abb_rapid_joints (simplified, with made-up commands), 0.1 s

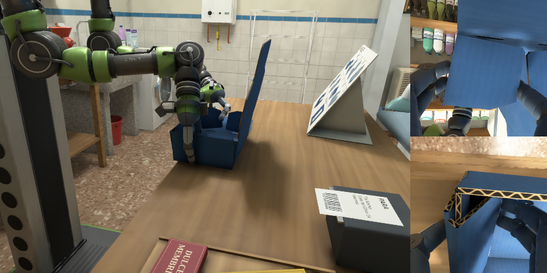R joints -24 9 86 -40 -98 -78, 516 -112 882, 10 2 -99, -15 99 0, 39, tips 0 -26 145, 12 33 146, -12 28 146. L joints 12 -6 87 74 -50 165, 503 98 916, 14 -90 -42, 99 14 2, 65, tips 0 41 145, 12 -39 146, -12 -44 147. Torso joints 740. Base. Camera 715 -779 1206, -23 90 -37, 97 25 3
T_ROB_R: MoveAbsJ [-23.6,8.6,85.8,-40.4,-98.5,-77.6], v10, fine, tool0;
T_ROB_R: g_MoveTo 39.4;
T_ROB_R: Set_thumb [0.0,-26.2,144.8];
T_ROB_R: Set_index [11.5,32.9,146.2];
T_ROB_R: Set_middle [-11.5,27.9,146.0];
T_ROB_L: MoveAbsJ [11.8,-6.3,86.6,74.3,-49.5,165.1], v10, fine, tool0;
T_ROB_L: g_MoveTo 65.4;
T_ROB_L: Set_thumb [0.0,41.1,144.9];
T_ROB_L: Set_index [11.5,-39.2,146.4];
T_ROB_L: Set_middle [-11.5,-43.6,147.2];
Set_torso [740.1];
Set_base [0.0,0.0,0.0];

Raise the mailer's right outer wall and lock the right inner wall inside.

T_ROB_R: MoveAbsJ [-24.1,7.1,87.6,-40.3,-101.0,-75.1], v80, fine, tool0;
T_ROB_R: g_MoveTo 24.1;
T_ROB_R: Set_thumb [0.0,-21.8,144.0];
T_ROB_R: Set_index [11.5,24.6,145.0];
T_ROB_R: Set_middle [-11.5,25.5,145.6];
T_ROB_L: MoveAbsJ [12.1,-9.5,89.8,74.2,-48.4,165.6], v150, fine, tool0;
T_ROB_L: g_MoveTo 50.4;
T_ROB_L: Set_thumb [0.0,23.1,142.9];
T_ROB_L: Set_index [11.5,-15.2,141.4];
T_ROB_L: Set_middle [-11.5,-21.9,143.8];
Set_base [0.0,-0.1,0.0];
